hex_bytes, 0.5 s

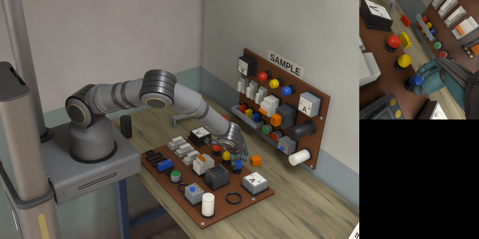R 201 1036 1270, -2 100 -1, 58 1 82, 23, tips 12 18 105, 17 55 105, 3 54 105. Base. Camera 1081, 0 56 83, 100 0 0

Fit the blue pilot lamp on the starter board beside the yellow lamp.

8BF8C46267FE8028B19347F77558178078998137F887D80C800800800
